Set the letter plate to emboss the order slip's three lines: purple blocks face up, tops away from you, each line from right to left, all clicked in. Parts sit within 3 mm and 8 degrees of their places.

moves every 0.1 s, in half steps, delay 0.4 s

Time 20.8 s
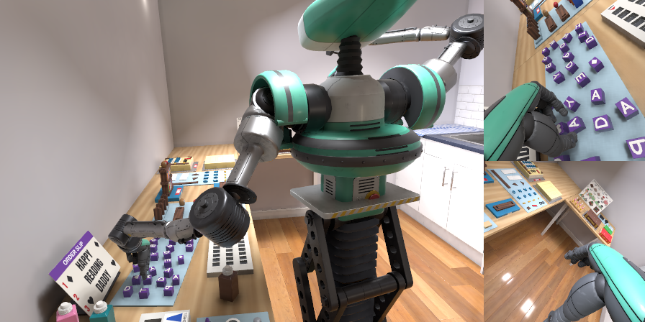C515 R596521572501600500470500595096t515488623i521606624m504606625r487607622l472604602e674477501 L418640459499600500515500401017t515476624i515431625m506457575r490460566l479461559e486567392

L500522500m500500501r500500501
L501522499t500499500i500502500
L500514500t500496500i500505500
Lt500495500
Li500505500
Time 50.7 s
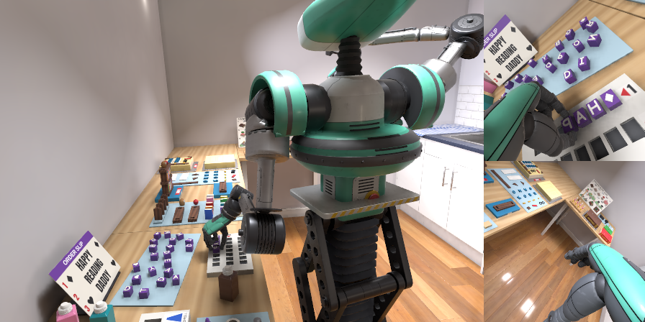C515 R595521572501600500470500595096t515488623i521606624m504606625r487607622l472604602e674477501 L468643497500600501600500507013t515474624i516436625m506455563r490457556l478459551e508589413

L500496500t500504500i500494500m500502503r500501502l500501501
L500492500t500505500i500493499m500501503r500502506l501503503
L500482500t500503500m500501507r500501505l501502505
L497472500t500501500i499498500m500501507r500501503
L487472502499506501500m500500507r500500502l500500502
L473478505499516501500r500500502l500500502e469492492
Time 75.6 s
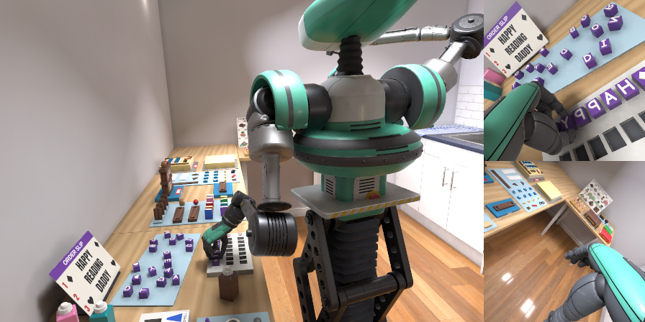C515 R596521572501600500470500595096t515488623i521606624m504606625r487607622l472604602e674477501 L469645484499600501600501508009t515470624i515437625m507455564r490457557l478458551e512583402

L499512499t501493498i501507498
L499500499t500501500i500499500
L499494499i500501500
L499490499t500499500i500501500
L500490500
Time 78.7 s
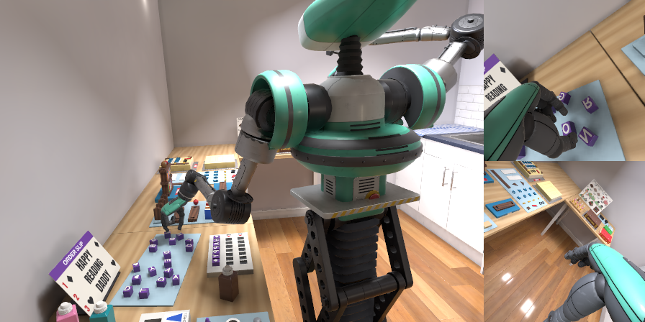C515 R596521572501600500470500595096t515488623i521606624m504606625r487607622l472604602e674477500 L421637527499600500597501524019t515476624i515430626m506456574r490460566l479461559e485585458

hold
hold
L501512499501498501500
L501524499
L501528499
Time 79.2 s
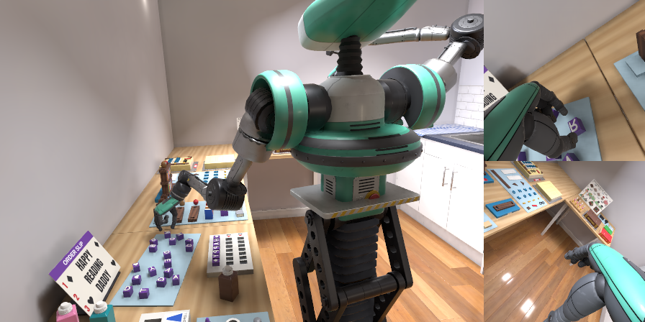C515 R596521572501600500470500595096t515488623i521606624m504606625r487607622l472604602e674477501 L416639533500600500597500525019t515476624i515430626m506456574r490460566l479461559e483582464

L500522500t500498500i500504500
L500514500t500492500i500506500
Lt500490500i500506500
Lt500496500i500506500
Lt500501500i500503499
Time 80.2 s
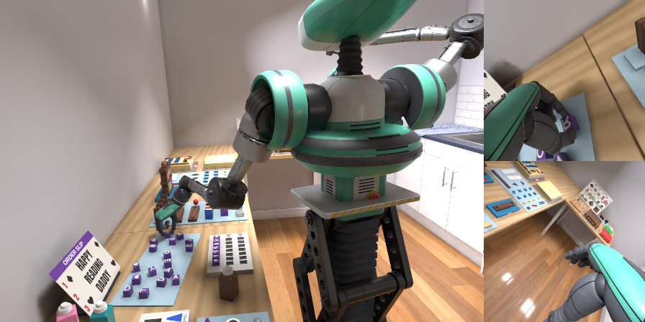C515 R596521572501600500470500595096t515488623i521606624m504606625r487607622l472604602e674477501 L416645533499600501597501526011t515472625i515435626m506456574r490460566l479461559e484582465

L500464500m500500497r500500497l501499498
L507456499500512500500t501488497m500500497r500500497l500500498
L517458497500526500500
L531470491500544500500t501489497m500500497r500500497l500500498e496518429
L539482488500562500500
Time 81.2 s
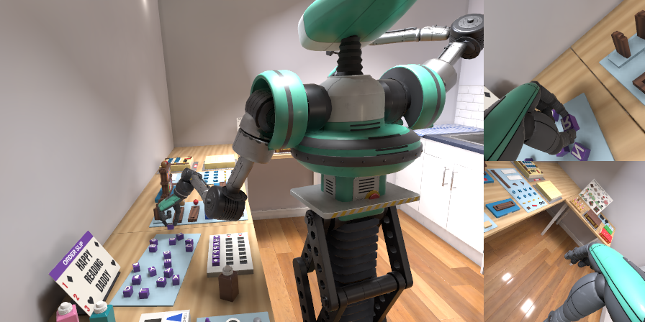C515 R596521572501600500470500595096t515488623i521606624m504606625r487607622l472604602e674477501 L422635531499600501600501496009t515470624i515436626m507456566r491460558l479460553e483586451

L556500485501592499500
L558500484501590499500
L558498484501590499500r500498499
L558498487501590499500
L555500487501590499500
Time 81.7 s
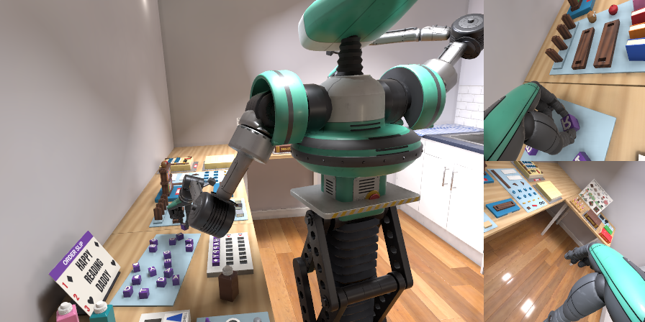C515 R596521572501600500470500595096t515488623i521606624m504606625r487607622l472604602e674477501 L437634528499600501567501425009t515470624i515436626m507456563r490459557l478459551e476581426

L555500487501590499500e461456517
L555498487501592499500e482486527
L556498488500592497500
L556496488500592500500
L559498488500592500500
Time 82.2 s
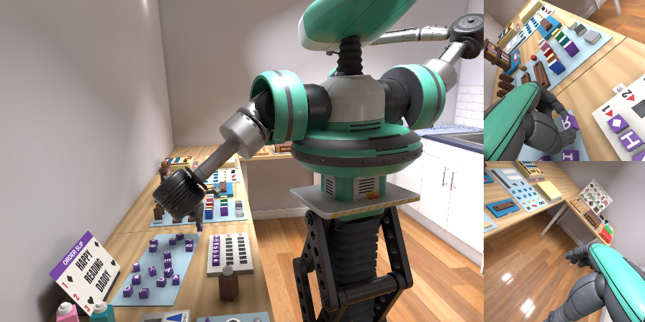C515 R596521572501600500470500595096t515488623i521606624m504606625r487607622l472604602e674477500 L453635524499600501491501400010t515470624i515436626m507455563r490457556l478458551e459563420

L558500489499590499500
L551506491499582499500
L545514491500572500500
L534522494500552500500
L521524496499534501500
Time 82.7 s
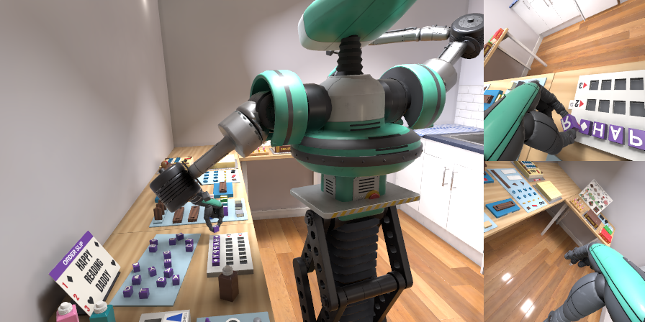C515 R596521572501600500470500595096t515488623i521606624m504606625r487607622l472604602e674477501 L468634520499600501421500439010t515470624i515436626m507455563r490457556l478458551e457563428

L508516497497518500500
L504504499
L500500500500500500500
hold
hold
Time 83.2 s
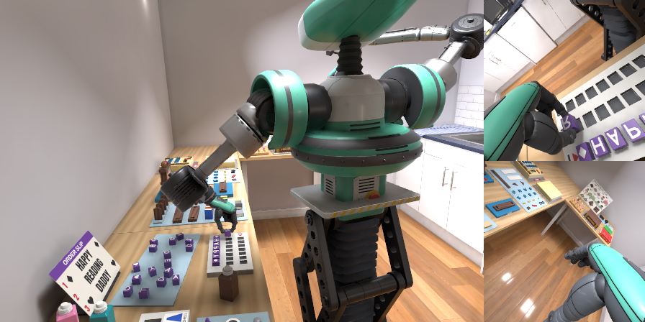C515 R596521572501600500470500595096t515488623i521606624m504606625r487607622l472604602e674477501 L479639518499600501400499491010t515470624i515436626m507455563r490457556l478458551e460568440

L499506501
L499512501
L500514503
L501514501
L500512500
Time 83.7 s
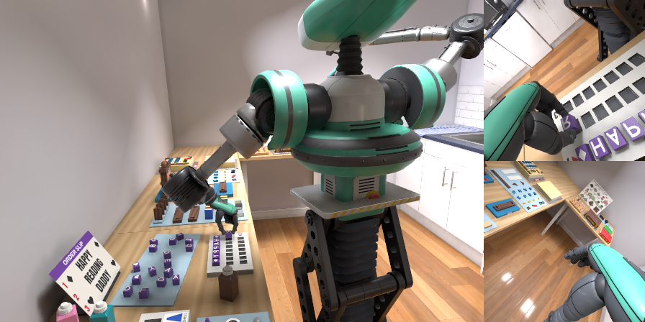C515 R596521572501600500470500595096t515488623i521606624m504606625r487607622l472604602e674477501 L479640518499600500400499494010t515470624i515436626m507455563r490457556l478458551e460569441

L500508500
L500504500
hold
hold
L500504500t501486496i503514496
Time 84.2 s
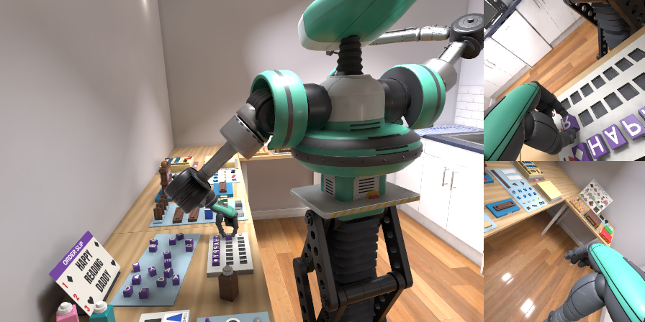C515 R596521572501600500470500595096t515488623i521606624m504606625r487607622l472604602e674477501 L479643518499600500400499494010t515470624i515436626m507455563r490457556l478458551e461570442

L500506500t502479493i504522492
L500512500t502477492i504523491
L501518499i503523491
L501520499t502477492
L499524499500502500500t502476491i504523491
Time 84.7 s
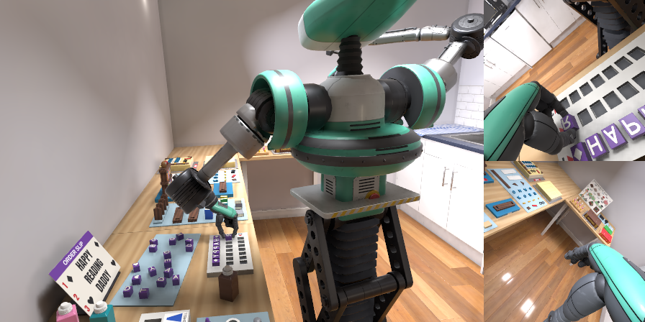C515 R596521572501600500470500595096t515488623i521606624m504606625r487607622l472604602e674477501 L479644518499600500400499493010t515470624i515436626m507455563r490457556l478458551e462570442

Lt502475491i504525490
L499522499500500500500t501481494i503519493
L500512497t499493499i498507498
L498502490t496499500i490495500m499501511r500503510l501503509
L499494496t499494499i497501499m499502510r500502509l501502508
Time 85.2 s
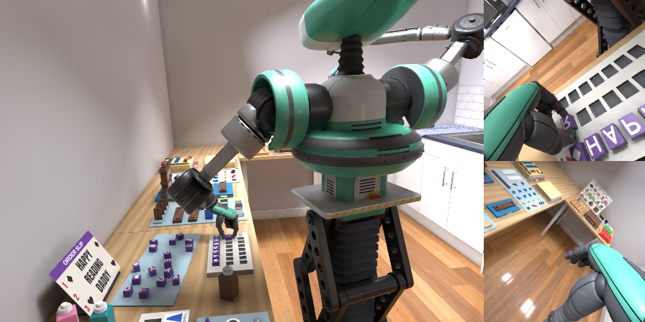C515 R596521571501600500470500595096t515488623i521606624m504606625r487607622l472604602e674477501 L479645518499600501400500494009t515470624i515438625m507455563r490457556l478458551e462571443

L500490500t501494499i500502499m500501506r500501505l500501504
L501490501t500495499m500500499r500499499
Lt500496499i500503499
hold
hold
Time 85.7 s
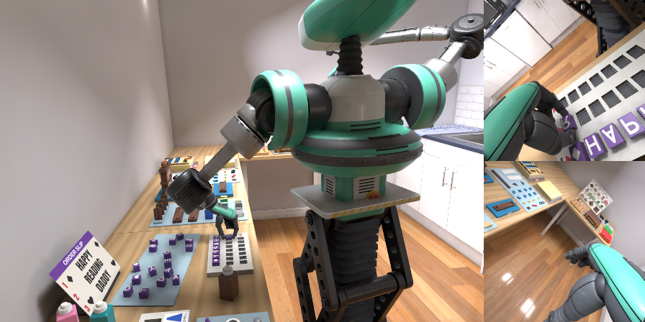C515 R596521572501600500470500595096t515488623i521606624m504606625r487607622l472604602e674477501 L479644518499600501400499494010t515471624i516434625m506457571r490460563l479461557e462570442

L500494500t500497500i500502500
L500490500t500499500i500501500
L500478500t500501500i500499500
L499470499i500498500
L489472492t500506500i500494500m500500502r500500501l500500501
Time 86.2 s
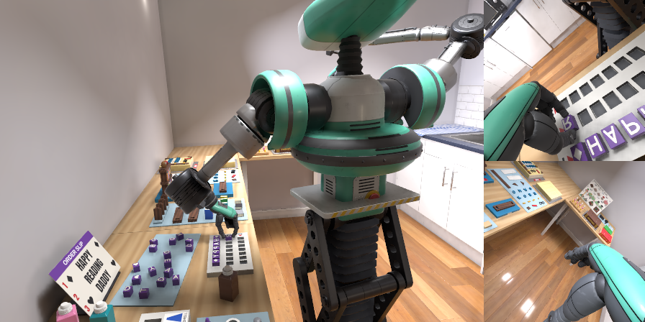C515 R596521572501600500470500595096t515488623i521606624m504606625r487607622l472604602e674477501 L479643518500600501400500494010t515471624i515435625m506457570r490459562l478460556e461570441

L474480480500498500500i500496500r500500502l500500502
L453490465500494500500m500500502r500501503l501501502
L434496453500492500500i499499500m500500502r500500502l500500502
L419500440499492499500m500500502r500500502l501500501
L410500435499492499500m500500502r500500501l500500501
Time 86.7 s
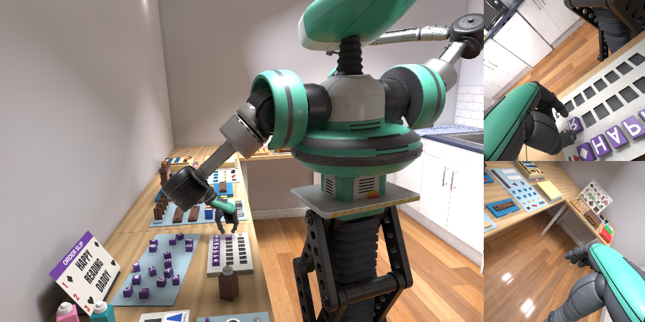C515 R596521572501600500470500595096t515488623i521606624m504606625r487607622l472604602e674477501 L478638517499600501400499494013t515473625i516433625m506457570r490459562l478460556e459568440

L407500432500492500500
L407500432499490501500
L407500432499490501500
L409500433499490501500
L417500439500492500500e489474489
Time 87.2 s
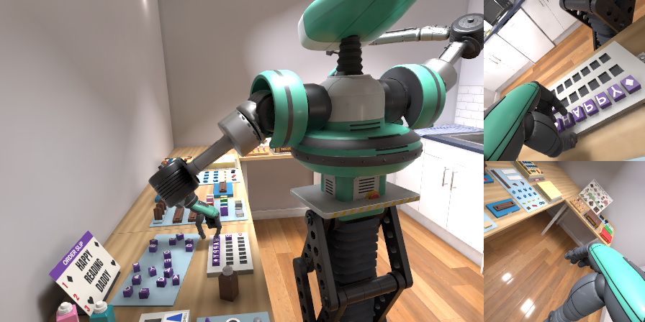C515 R596521572501600500470500595096t515488623i521606624m504606625r487607622l472604602e674477501 L458637503500600501401500487018t515476625i515430625m506457573r490459565l479461559e454558428

L429502447499494499500
L447512462499496501500
L466520475499496501500
L484516487
hold
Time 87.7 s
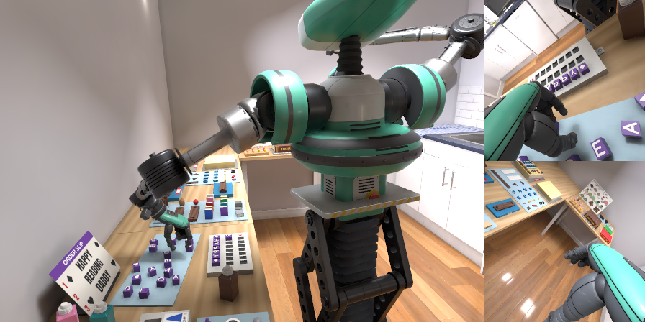C515 R596521572501600500470500595096t515488623i521606624m504606625r487607622l472604602e674477501 L435637486500600501402500479018t515476625i515430625m506457574r490459566l478461559e451551423

L500500500
hold
L500502500
L500510500
L501520499500502500500
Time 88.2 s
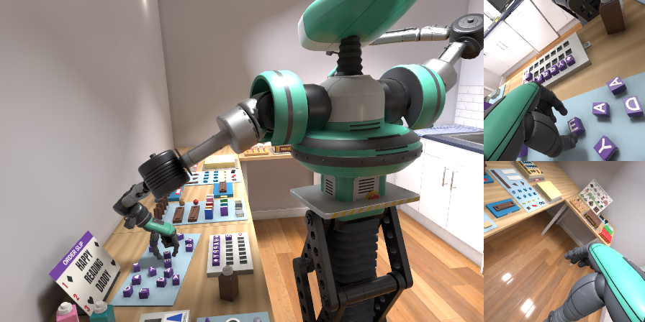C515 R596521572501600500470500595096t515488623i521606624m504606625r487607622l472604602e674477500 L429640481500600500403500476018t515476625i515430625m506457574r490459566l478461559e452553424

L503524500
L503524500
L501514501
hold
hold
Lt500496500i500502500
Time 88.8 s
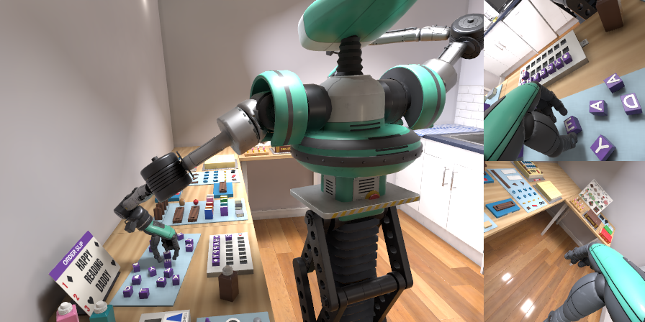C515 R596521572501600500470500595096t515488623i521606624m504606625r487607622l472604602e674477500 L429643481500600500403500477018t515476625i515430625m506457574r490459566l478461559e453556426

Lt500494500i500507500
Li501510501
Lt500495500i500504500
Lt500499500
Lt501495498i501504498
Lt501491497i501509497m500500497r500500498l501500498
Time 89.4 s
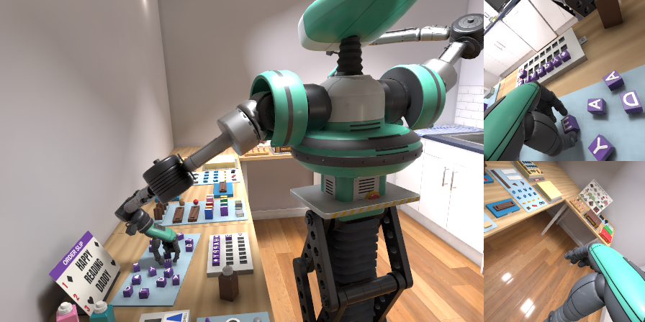C515 R596521572501600500470500595096t515488623i521606624m504606625r487607622l472604602e674477500 L429645481499600500403499477015t515474625i515431625m506457574r490459566l478461559e453557427

Lt501488497i502512497r500500497
L500496500m500500497l501499497
L500480500m500500497r500500497
L500462500m500500497r500500497l501500498
L511456506m500500497l500500498
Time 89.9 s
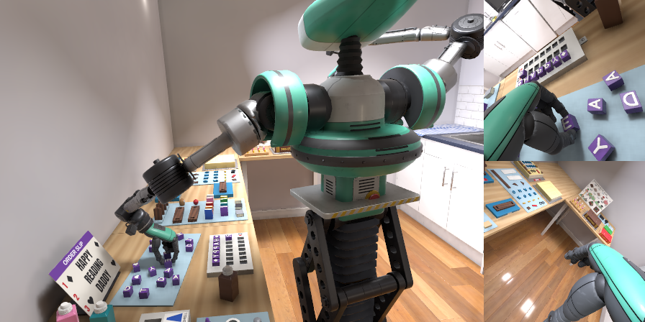C515 R596521572501600500470500595096t515488623i521606624m504606625r487607622l472604602e674477501 L429645481499600500403499477010t515471624i515436625m506457574r490459565l479461559e453557427

L526460514500502500500m500500497r499500497l500500498
L547470526500504500500
L565482539500506500500m500500497r500499497l500500498
L581492549499508499500
L590496554500508497500m500500497r500499498l500499498
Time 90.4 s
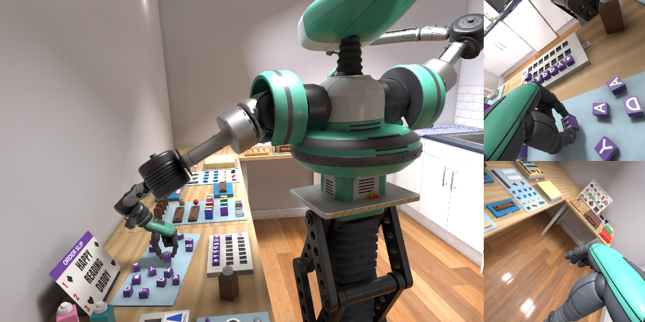C515 R596521572501600500470500595096t515488623i521606624m504606625r487607622l472604602e674477501 L430639482499600500403499477009t515470624i516436625m506457568r491460561l479460555e452552424

L593498557501508499500e504518516
L594500556501510499500e507524521
L594500556500510500500m500499499r500499499l500499499e512534525
L593500554500508500500
L583506550501508499500
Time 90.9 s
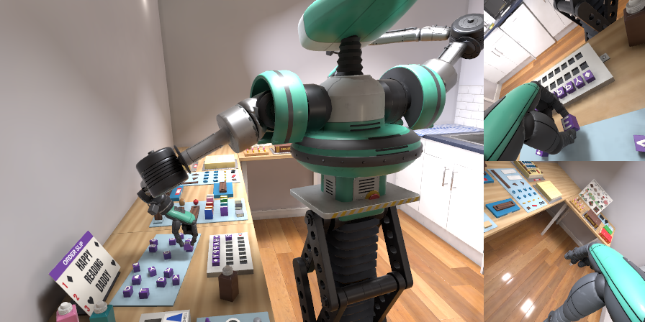C515 R596521572501600500470500595096t515488623i521606624m504606625r487607622l472604602e674477500 L447634492499600499401499483009t515470624i516436625m507456565r490459557l479460553e451552423

L573512543501506499500
L553520532500504500500
L536522521
L517516511501502499500
hold
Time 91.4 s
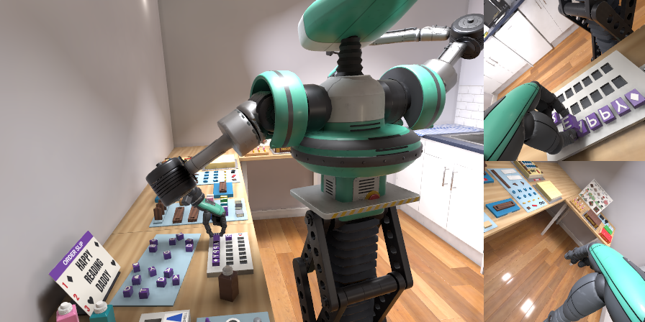C515 R596521572501600500470500595096t515488623i521606624m504606625r487607622l472604602e674477500 L473636507500600500400500492010t515470624i516436625m507456563r490458556l478458551e456563432

hold
hold
hold
L500506500501498501500
L500512500501496501500
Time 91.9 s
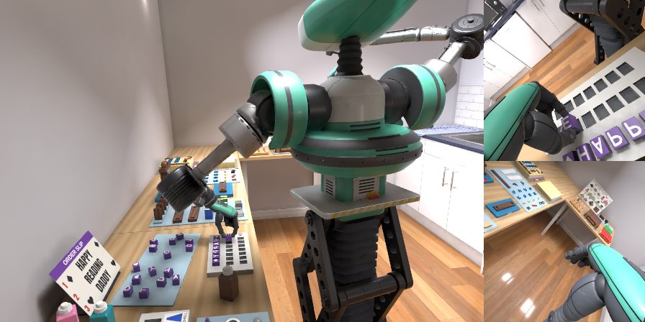C515 R596521572501600500470500595096t515488623i521606624m504606625r487607622l472604602e674477500 L479639511500600500400500494010t515470624i516436625m507456563r490458556l478458551e458566435

L500514500
L499514499
L499512499
L501510499
hold
hold
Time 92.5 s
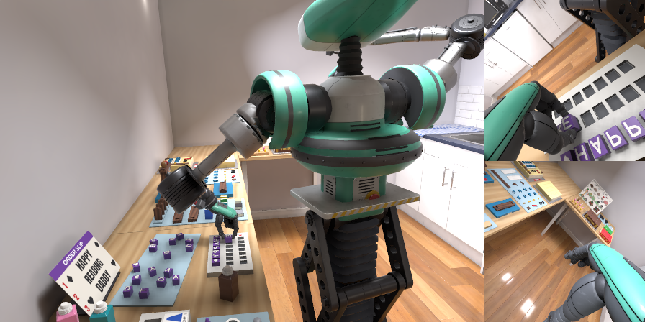C515 R596521572501600500470500595096t515488623i521606624m504606625r487607622l472604602e674477500 L479642511499600501400499492010t515470624i516436625m507456563r490458556l478458551e459567435

hold
L500502500t502487496i501513496r499499500
L500506500t503479493i503521493
L500512500t504477491i504523491
L500516500t503476492i504524491
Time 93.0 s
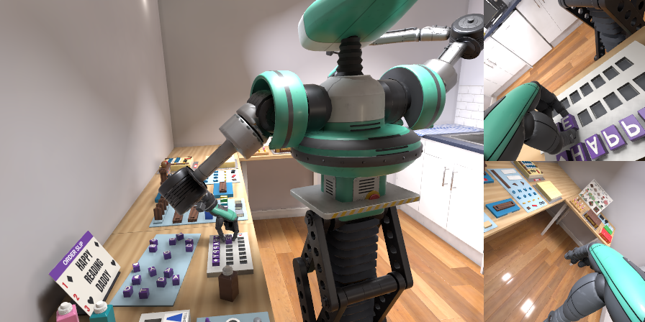C515 R596521572501600500470500595096t515488623i521606624m504606625r487607622l472604602e674477500 L479643511499600501400499492010t515470624i516436625m507456563r490458556l478458551e459568435

L499520499
L500522497t502475491i504525490
hold
Lt501480494i503519494
L500510497t500493498i500506498
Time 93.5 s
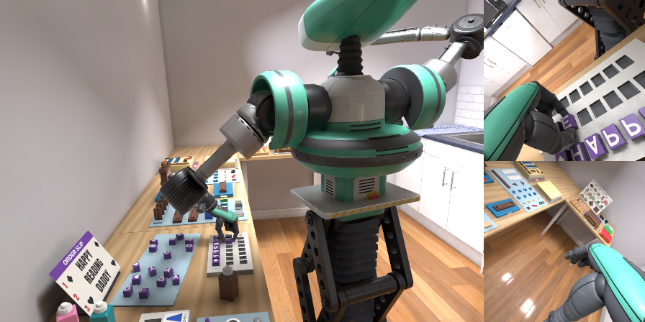C515 R596521572501600500470500595096t515488623i521606624m504606625r487607622l472604602e674477500 L479645511499600501400499492008t516469624i516437625m507456563r490457556l478458551e460568435

L500500497t500501500i499499500
L499492499
L499488499
L500490500
Lt500499500
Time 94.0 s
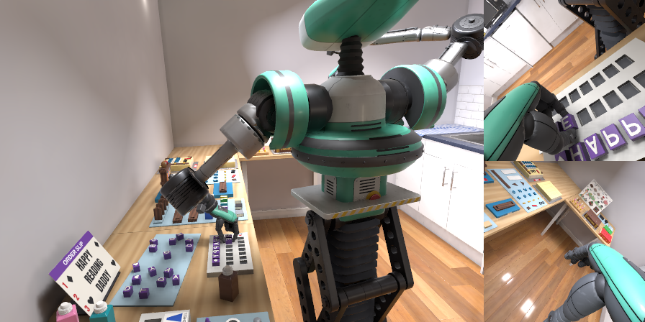C515 R596521572501600500470500595096t515488623i521606624m504606625r487607622l472604602e674477500 L480645511499600501400499492010t515471624i515437625m507456563r490457556l478458551e460568435

L500496500i500502500
Lt500498500i500503500
hold
hold
L500498500t500505500i501497499m500500501
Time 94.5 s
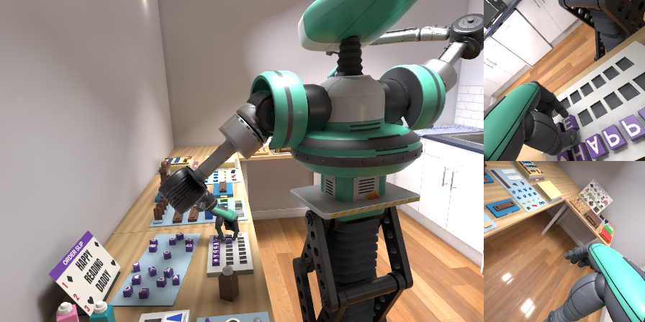C515 R596521572501600500470500595096t515488623i521606624m504606625r487607622l472604602e674477500 L479643511499600501400499492012t516472624i515435625m507456563r490457556l478458551e459568435

L500492500t499506500i500496499m500502504r500500503l500500503
L500480500t499506500i500495499m500501507r500502506l500501504
L497472497500498500500i500496500m500502507r500501504l501503504
L489474489500492500500t500501500m500500506r501503504l501502504
L477480478500482500500m500499505r500501505l500500503
L456490459500468500500l500499503
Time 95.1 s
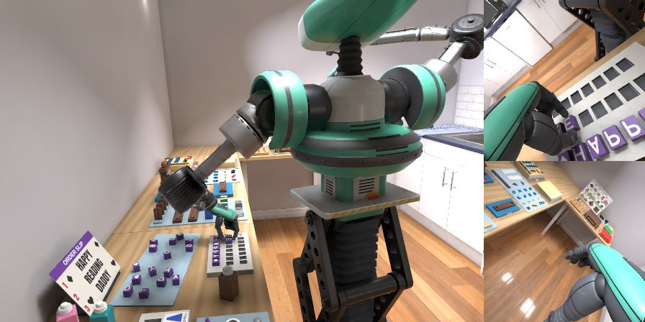C515 R596521572501600500470500595096t515488623i521606624m504606625r487607622l472604602e674477500 L479642511499600501400499492015t516474624i515433625m507456564r490457557l478458552e459567435

L440498444500458500500r500500502l500500502
L434500436500454500500r500500501
L433500434500452500500e478414442
L434500438500452500500l501501501e485422452
L439500443500456500500e509460445
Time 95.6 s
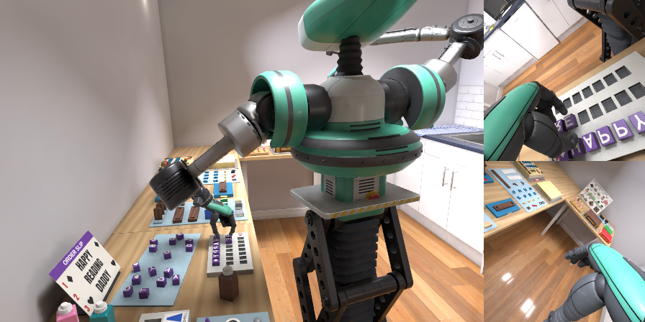C515 R596521572501600500470500595096t515488623i521606624m504606625r487607622l472604602e674477501 L473637505499600501403499475020t515477624i515429625m507456573r490460565l478460558e454557423

L440502441499456499500e533498432
L433502434499452499500e549516425
L421500426499446501500e567530420
L420500425499444501500e577542430
L427500429499448501500e574546447
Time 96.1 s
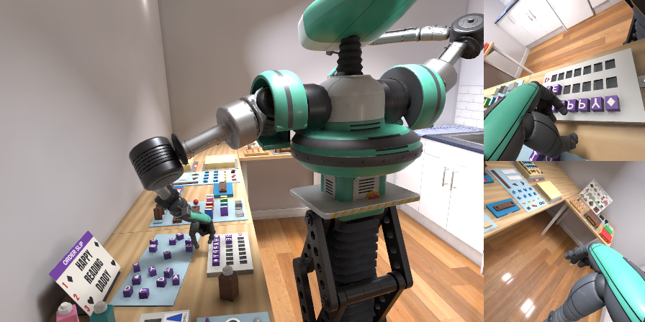C515 R596521572501600500470500595096t515488623i521606624m504606625r487607622l472604602e674477501 L456636490499600501422500438020t515477624i516429625m507456574r490460566l479461560e454544407

L444508445500460500500e559544471
L461522465500472500500e544542490
L480520483499484501500e524530501
Le510514501
hold
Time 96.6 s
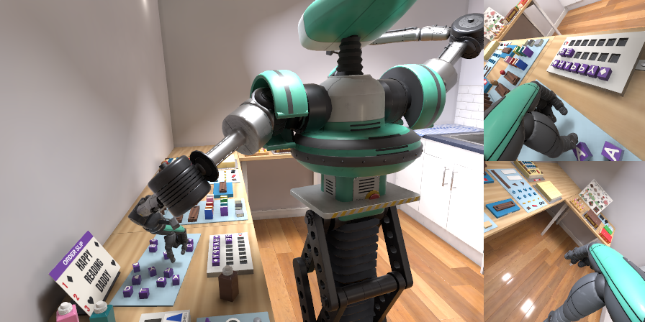C515 R596521572501600500470500595096t515488623i521606624m504606625r487607622l472604602e674477501 L437636471499600501458500409020t515477624i516429625m507456574r490460566l479461560e472554392

L500500500
hold
hold
L501506501
L500518500500500497500
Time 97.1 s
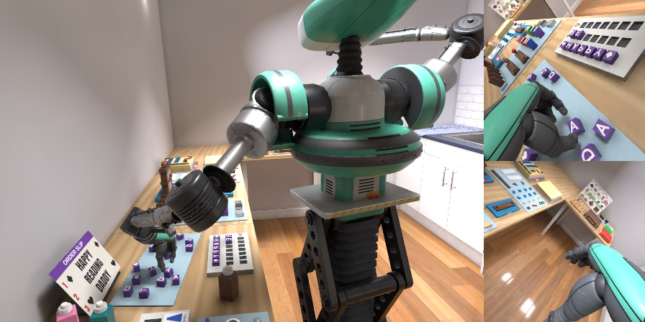C515 R596521572501600500470500595096t515488623i521606624m504606625r487607622l472604602e674477501 L433640468499600500468500405020t515477624i516429625m507456574r490460566l479461560e475558392

L500524500
L499524501t500499500i500499501
L500518500t500493500i500504501
L500508500t500490500i500510500
Lt500496499i500504499
Lt500491498i500508498m500500498r500500498l500499498
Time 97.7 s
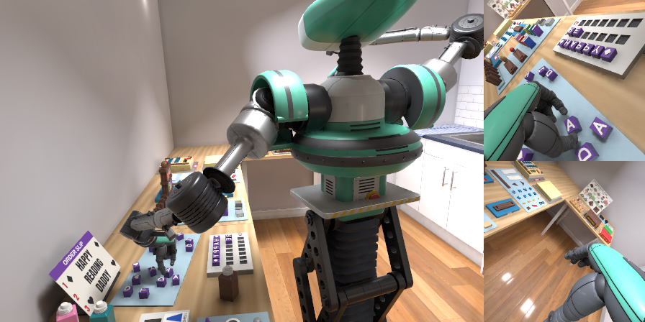C515 R596521572501600500470500595096t515488623i521606624m504606625r487607622l472604602e674477500 L433643468500600500468500405020t515477624i516429625m507456574r490460566l479461560e475559393

Lt501488497i502511497m500500497r500500497l501500497
hold
L500488500m500500497r500500497l501500497
L500468500m500500497r500500497
L506456506500492500500m500500497l500500498
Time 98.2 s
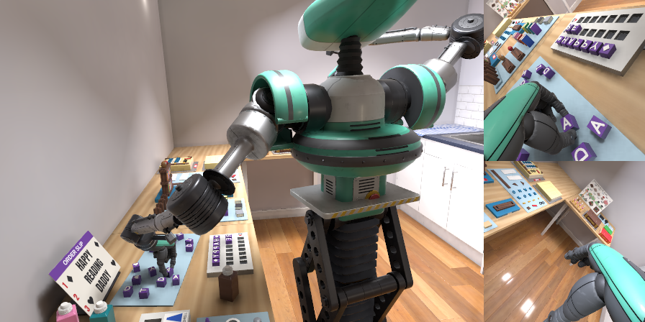C515 R596521572501600500470500595096t515488623i521606624m504606625r487607622l472604602e674477500 L433645468500600500468500405011t515471624i515434625m507456574r490460566l479461559e475560394

L516456513500482500500m500500497r500500497l500500498
L531466522499464501500e545508474
L546478533499446501500m500500497r500499497l500499498e576534477
L557488545500432500500e585542482
L563494550500424500500m500500497r500499498l500499498e589548495
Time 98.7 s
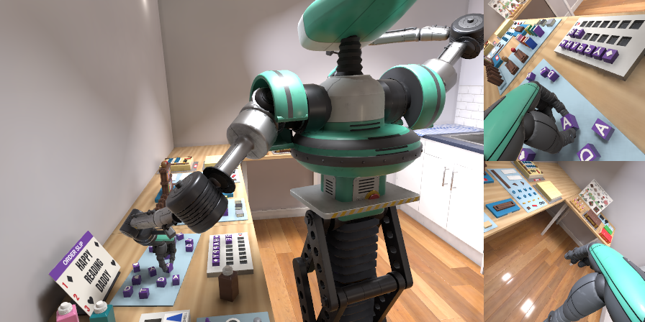C515 R595521572501600500470500595096t515488623i521606624m504606625r487607622l472604602e674477501 L433639469500600500471500404009t515469624i516435625m507456568r490460561l479461555e477557390

L568498553500420500500e613568516
L568498556501418501500e636584547
L570500557499416501500m500499499r500499499l500499499e629576562
L570500557499414501500e607560571
L570500557499412501500e584548574
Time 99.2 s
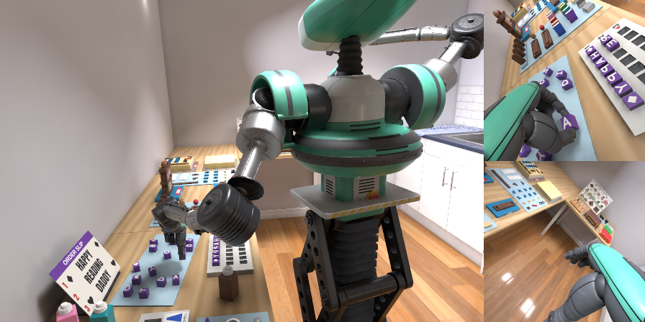C515 R596521572501600500470500595096t515488623i521606624m504606625r487607622l472604602e674477501 L445635477500600499518499402009t515469624i516435625m507456565r490459558l479460553e493565387

L571500559499410501500r499498499e560544581
L568502556499414501500e531540583
L563510550497424500500e507534579
L551518539497436500500e491528569
L537524528497454500500e484520551
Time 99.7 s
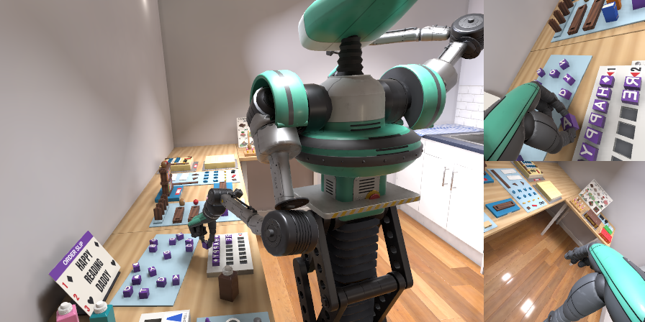C515 R596521572501600500470500595096t515488623i521606624m504606625r487607622l472604602e674477500 L465634493500600501586500449009t515469624i516435625m507455563r490458556l478459551e526585406

L523524517499472501500e485514533
L510514507500488500500e490506516
hold
hold
L500500497499500499500
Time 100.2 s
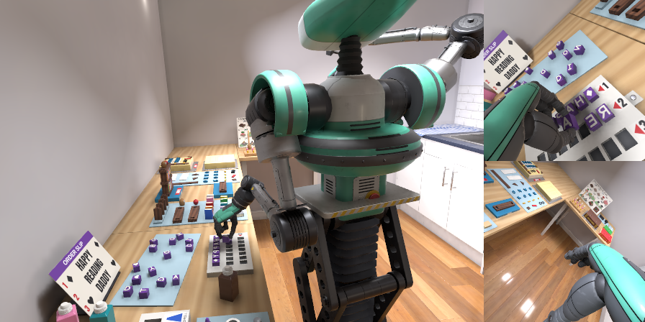C515 R596521572501600500470500595096t515488623i521606624m504606625r487607622l472604602e674477501 L479638504499600501600501503009t515469624i516435625m507455563r490457556l478459551e525591421

hold
L500500500t502490497i500510497
L500504500500498500500
L501512499500494500500e493502501
L503518497500492500500e487502502
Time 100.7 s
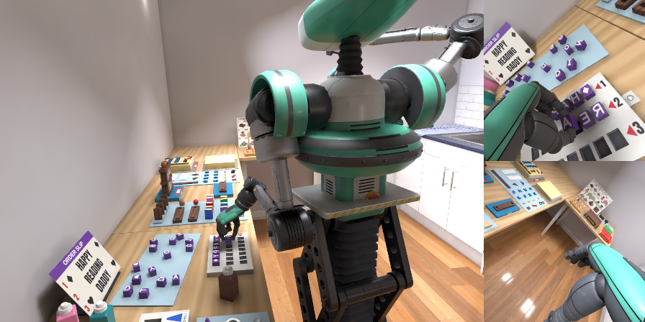C515 R596521572501600500470500595096t515488623i521606624m504606625r487607622l472604602e674477500 L480639504499600501600501507009t515469624i516435625m507455563r490457556l478459551e525591422

L500518497e483502500
L499514499e480502497
L500512500e479502496
L500510500e483500497
Le490500499
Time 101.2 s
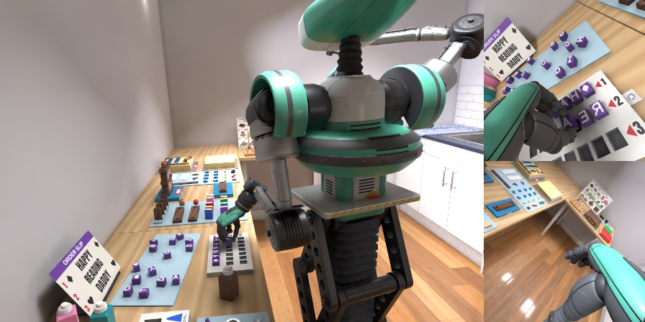C515 R596521572501600500470500595096t515488623i521606624m504606625r487607622l472604602e674477500 L480642504499600500599501511009t516469624i515435625m507455563r490457556l478459551e523592422

hold
hold
hold
L500502497t501485496i502512497e493500499
L500506497t502476491i504521492m500500501r500500501l501500501e483500497
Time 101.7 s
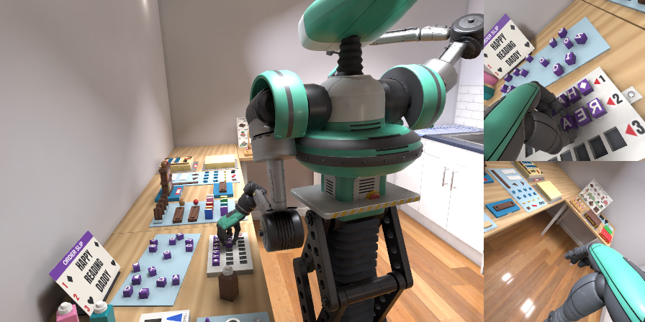C515 R596521572501600500470500595096t515488623i521606624m504606625r487607622l472604602e674477500 L480644504499600500599501511010t516470624i515436625m507455563r490457556l478459551e519592422

L500512500t503470488i505527489e479500499
L500518500e480500500
L499522499i504528488m500500499r500500499l500500499e480498500
L500526497i505528488e482500499
Lt503471488e489500500
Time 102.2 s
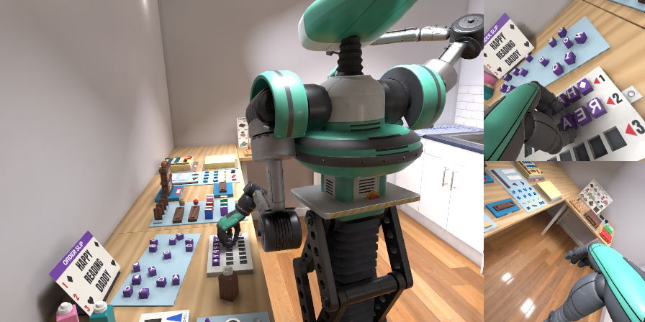C515 R596521572501600500470500595096t515488623i521606624m504606625r487607622l472604602e674477500 L480644504499600501599501511009t516469624i516436625m507455563r490457556l478459551e518592421

Lt501478492i501522492
L499516499497500497500t500492498i500508498e492500500
L499504499t501500500i501500500m500500501r500500501l500500501e484498499
L500498497i501500500e480498497
L499492499i501501500e482498499
